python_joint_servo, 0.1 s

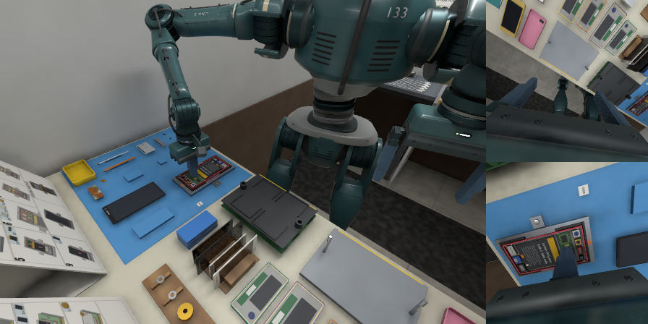R joints 74 80 -112 121 66 -60 -21, 300 -355 37, 0 0 -100, 93 -36 0, 0. L joints 86 45 -76 118 -87 101 -106, 386 157 272, 0 0 -100, 0 -100 0, 110. Torso joints 457. Base. Camera 763 -2 532, -73 -29 -62, -40 92 3
right.servo_j([1.297, 1.402, -1.963, 2.113, 1.147, -1.048, -0.363])
right.gripper.move(0.000)
left.servo_j([1.509, 0.783, -1.327, 2.066, -1.514, 1.767, -1.858])
left.gripper.move(0.110)
torso.move(0.457)
base.move(0.000, 0.000, 0.000)

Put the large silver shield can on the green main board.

right.servo_j([1.294, 1.459, -1.940, 2.147, 1.159, -1.066, -0.214])
right.gripper.move(0.028)
left.servo_j([1.508, 0.782, -1.328, 2.067, -1.516, 1.767, -1.856])
